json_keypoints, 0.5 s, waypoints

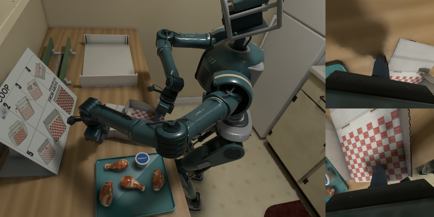R 302 193 16, 26 26 -93, -2 -96 -28, 0. L 495 351 18, -1 -19 -98, -2 -98 19, 0. Base. Camera 225 865 737, 6 -73 -68, -98 -18 12
{"right": {"points": [270.4, 161.1, 127.3, 302.1, 202.2, 18.6, 301.6, 183.0, 13.0]}, "left": {"points": [496.1, 374.0, 136.0, 494.5, 341.6, 20.1, 494.9, 361.2, 16.3]}, "base": [0.0, 0.0, 0.000]}

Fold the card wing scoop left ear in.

{"right": {"points": [272.2, 161.5, 117.8, 302.0, 202.4, 8.6, 301.7, 183.1, 3.1]}, "left": {"points": [489.7, 327.1, 143.3, 488.6, 282.4, 28.0, 489.6, 342.0, 20.5]}, "base": [-0.5, -0.1, 0.000]}
